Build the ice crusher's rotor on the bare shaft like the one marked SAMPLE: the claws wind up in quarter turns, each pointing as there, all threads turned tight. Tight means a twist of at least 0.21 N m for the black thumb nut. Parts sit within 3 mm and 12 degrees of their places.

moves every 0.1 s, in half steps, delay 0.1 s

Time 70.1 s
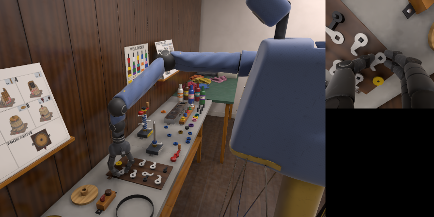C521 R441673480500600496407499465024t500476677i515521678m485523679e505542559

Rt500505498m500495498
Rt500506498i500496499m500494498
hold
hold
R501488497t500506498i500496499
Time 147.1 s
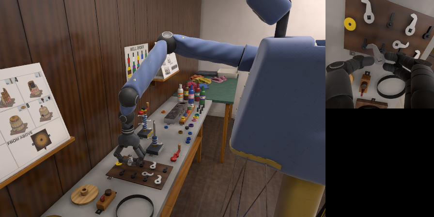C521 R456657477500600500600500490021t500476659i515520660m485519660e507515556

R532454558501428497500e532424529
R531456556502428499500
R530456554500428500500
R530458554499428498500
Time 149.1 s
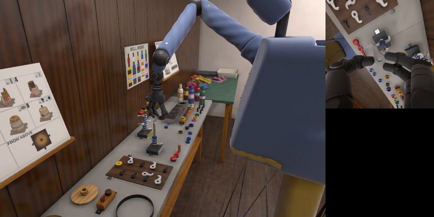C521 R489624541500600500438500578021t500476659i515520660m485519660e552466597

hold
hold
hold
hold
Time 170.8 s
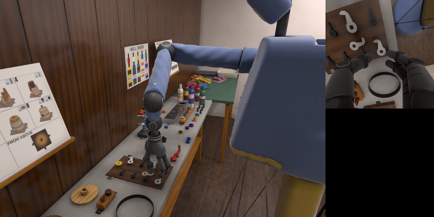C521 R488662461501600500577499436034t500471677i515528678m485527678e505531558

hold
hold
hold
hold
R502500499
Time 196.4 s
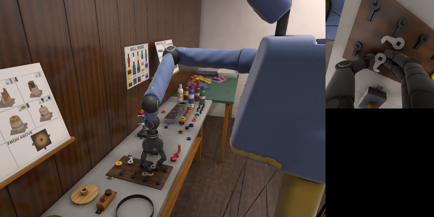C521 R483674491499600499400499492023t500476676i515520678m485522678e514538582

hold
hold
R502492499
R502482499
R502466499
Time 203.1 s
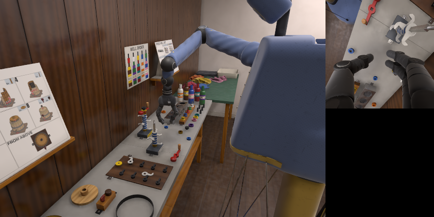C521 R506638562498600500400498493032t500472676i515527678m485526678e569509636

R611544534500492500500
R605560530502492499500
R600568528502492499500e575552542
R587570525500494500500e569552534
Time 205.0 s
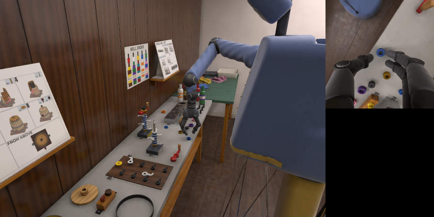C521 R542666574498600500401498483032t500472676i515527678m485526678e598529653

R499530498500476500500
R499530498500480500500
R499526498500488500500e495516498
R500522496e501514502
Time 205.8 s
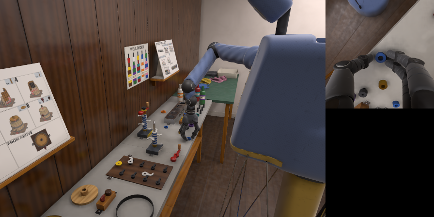C521 R542676574499600499406499467032t500472676i515527678m485527678e596538653

Rt500502501i500496500m500496500
Rt500503501i500495500m500495500
Ri500495500m500495500
R498504496t500504500i500495500m500495500
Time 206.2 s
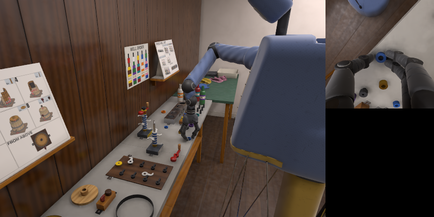C521 R542676575499600499405499467027t500474677i515523678m485523678e597538653

Rt500505500i500495500m500495500
Ri500495500m500495500
Rt500501500i500495500m500495500
Rt500503499i500499499m500499499
Rt500506498i500497498m500497498
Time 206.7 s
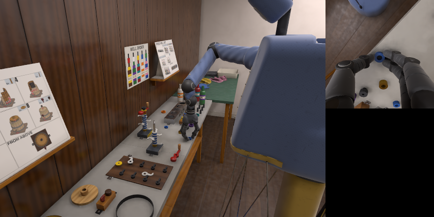C521 R542676574499600500405499467021t500474677i515518679m485518679e596538653

hold
Ri500498499m500498499
hold
hold
R498494496
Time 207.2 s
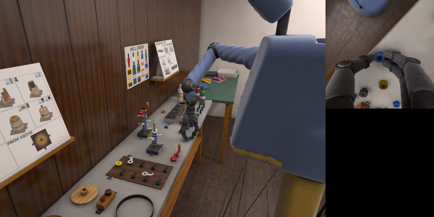C521 R542676575499600500405499467021t500475676i515518678m485518678e596538653

R499484498
R501470497
R500456496
R489436490
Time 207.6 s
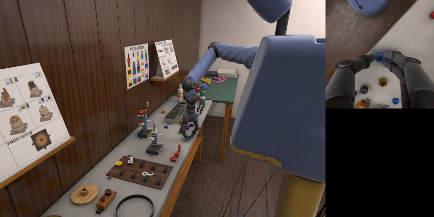C521 R542672575498600499405498467020t500476676i515519678m485519678e598537653

R470418483e487444491
R450408473e465434481
R433404465e446432470
R424406461
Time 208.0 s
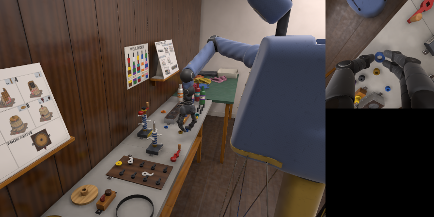C521 R535655571498600499405498467020t500476676i515519678m485519678e594526651

R420408458501500497500
R420410458
R418412457e438442454
R416418458e442442452
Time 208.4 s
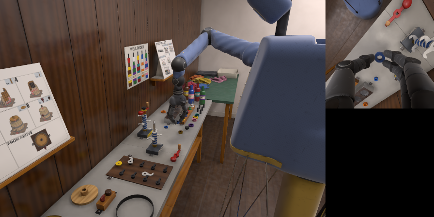C521 R518636563499600500405499467020t500476676i515519678m485519678e581512643

R412420455502500499500e440438449
R413432452e439424436
R413446452e438436434
R415470456500500500500e440468444
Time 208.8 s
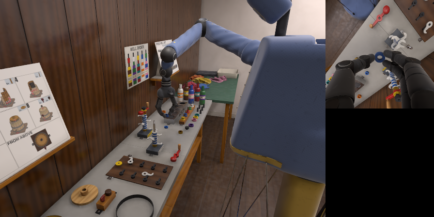C521 R500621553500600500406500467020t500476676i515519678m485519678e567498631

R424492461
R442504470
R461506479
R481502487
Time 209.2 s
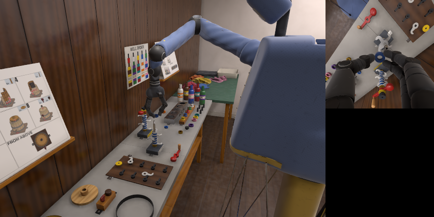C521 R485620546501600500405501467020t500476676i515519678m485519678e555494620

hold
hold
hold
hold
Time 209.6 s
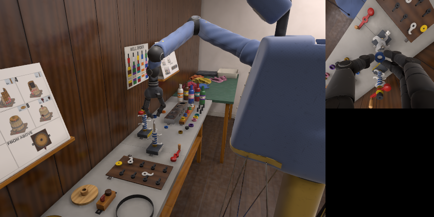C521 R483620545500600500405500467020t500476676i515519678m485519678e553494619

hold
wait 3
R500502480
R499506465
R500510467
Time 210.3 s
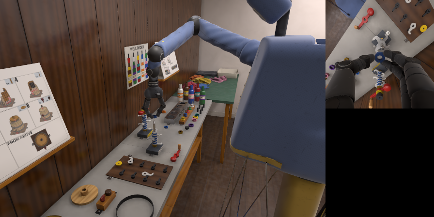C521 R483620544500600500405500467020t500476676i515519678m485519678e552495618

R500514480
R500518491e492510497
R503520496
R501526497
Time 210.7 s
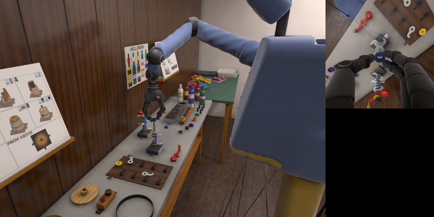C521 R483624540500600500405500467020t500476676i515519678m485519678e549497616

R501534497
R501540497
R501544497
R501548497
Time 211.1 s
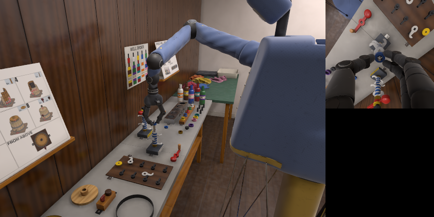C521 R483631540500600500405500467020t500476676i515519678m485519678e547501616

R501548497e487534500
R503540496e488528499
R503524496e494518501
R501510497
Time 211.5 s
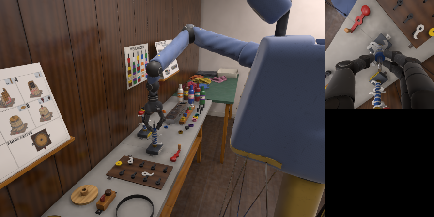C521 R483641540500600500405500467020t500476676i515519678m485519678e544507616

hold
hold
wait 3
Rt500504499
Rt500501500i500499500m500499500
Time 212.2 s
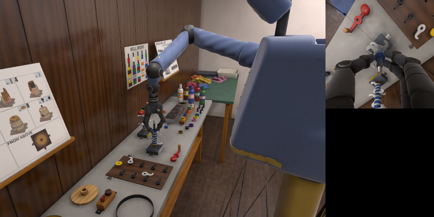C521 R483642540500600500405500467022t500475677i515519678m485519678e544508616

Rt500499500i500501500m500501500
Rt500498500i500502500m500502500
Rt500497500i500504500m500504500
Rt500497500i500504500m500504500
Ri500505500m500505500
Rt500500499i500504500m500504500
R502496495t500499500i500504500m500504500
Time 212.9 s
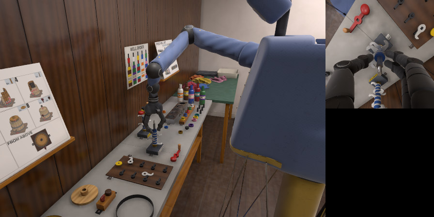C521 R483642540500600500405500467030t500472677i515524678m485524678e544508616

R504484489
R506472484
R511470466
R515476448
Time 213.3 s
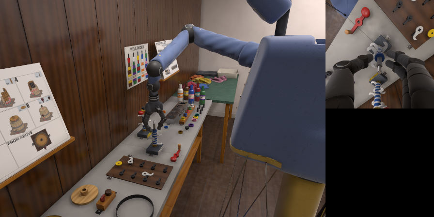C521 R484639538500600500405500467033t500471676i515527678m485527678e544507616

R503488437e468498464
R484504434e457508456
R455524433500504500500e446522446
R432538430498508501500e437540437
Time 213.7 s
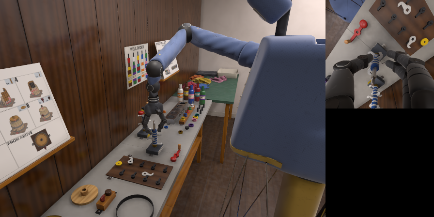C521 R483638525500600500405500468034t500471677i515527678m485527678e538506609

R416548434498508501500e434548431
R409552439501508502500
R409556443501510502500
R414556445500510504500
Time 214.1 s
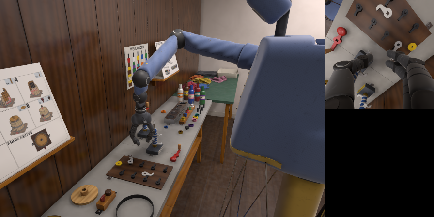C521 R465649512501600500404500473034t500471677i515527678m485527678e524514594

R428554456e458548440
R444548467e467540449
R466540480
R487534491
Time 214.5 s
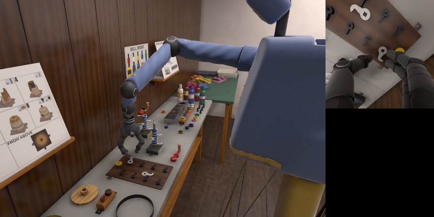C521 R451660504500600500403500477034t500471677i515527678m485527678e514524580

R499522498
hold
R500498500500502500500
hold
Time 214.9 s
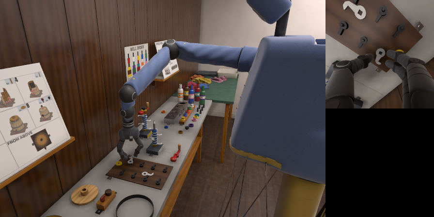C521 R450664503499600500403499477034t500471677i515527678m485527678e513528578

R501498497
hold
hold
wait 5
R500518496
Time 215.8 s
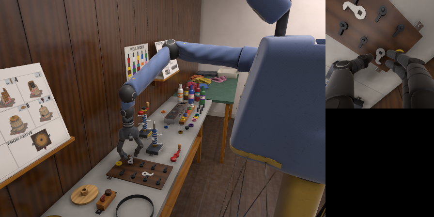C521 R450664504499600500403499478034t500471677i515527678m485527678e513528579

R502538495
R502542495
R501532497e496524497
R501526497e496516497
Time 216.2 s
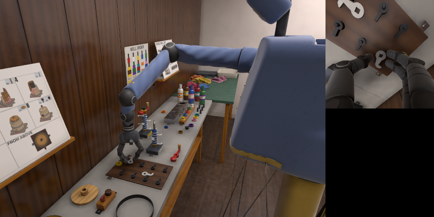C521 R450670503499600500403499478034t500471677i515527678m485527678e512533578

R501520497
R502510499
hold
Rt500504500i500496500m500496500
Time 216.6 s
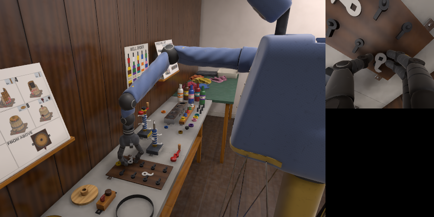C521 R450674503499600500403499478033t500471676i515527678m485527678e511535577

hold
Ri500496500m500496500
R499502498t500504500i500496500m500495500
Rt500504500i500496500m500501500
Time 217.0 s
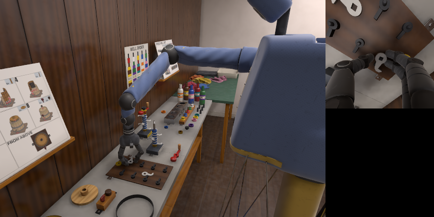C521 R450674503500600500403500478028t500473676i515524678m485524678e511535577

Rt500504500i500495500m500501500
Rt500505500i500501500
Ri500501500
Rt500501500i500498500m500499500
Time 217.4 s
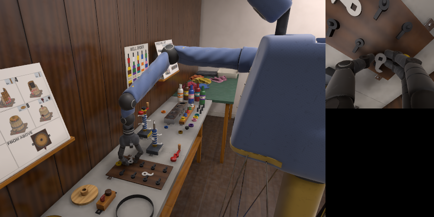C521 R450674503500600500403500478025t500476677i515522678m485525678e511535577

Rt500504499i500495499m500495499
Rt500507497i500492498m500493498
Rt500509497m500493498
Rt500509497i500493498
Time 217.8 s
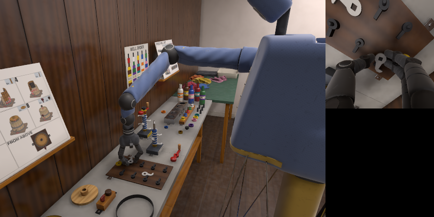C521 R450674503500600500403500478023t500476676i515520678m485523678e511535577

Rm500494498
hold
R501502497
hold
R501498497
R501490497
R501476497
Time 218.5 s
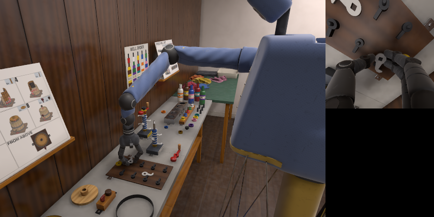C521 R450674503499600500403499478021t500477676i515520678m485523678e511535577

R502460499
R506442504501490502500
R512422512500474500500e514438516
R521406521500456500500e524414522
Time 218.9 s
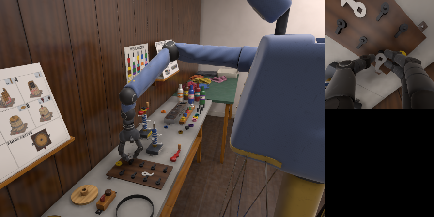C521 R451665504498600500404498473021t500477676i515520678m485523678e513531579

R531402534499442498500e532408531
R538406542501436497500e539408535
R538412544501432497500e542410533
R538420544501432497500e544420532
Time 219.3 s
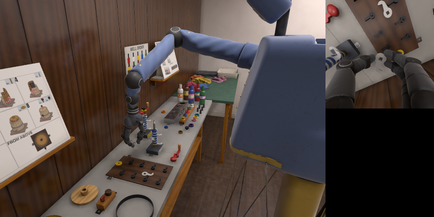C521 R457646512498600500423499436021t500477676i515520678m485523678e519511585

R542424547501432497500e548422532
R548430555501432497500e556424538
R557436564501432497500e563428545
R560446567501438497500e565440549
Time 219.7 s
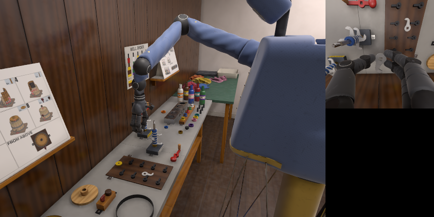C521 R466631523499600500463499407021t500477676i515520678m485523678e530494593

R558460566501452497500e560458547
R548474555501468497500e550470540
R533482537502482499500
R520490519
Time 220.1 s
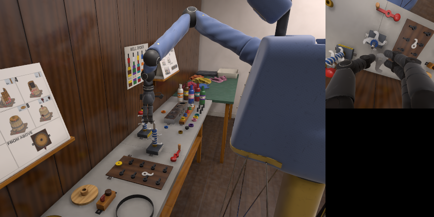C521 R477623536499600500493500400021t500477676i515520678m485523678e544483603

R507494506
hold
hold
hold
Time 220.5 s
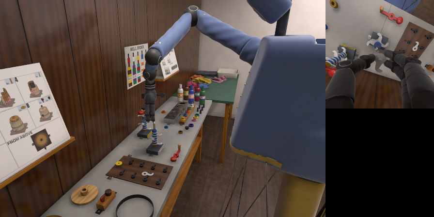C521 R479622538500600500495500400021t500477676i515520678m485523678e546481605

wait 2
R501498497
hold
R507500501500504500500
R522502509500510500500
R528508513500512500500
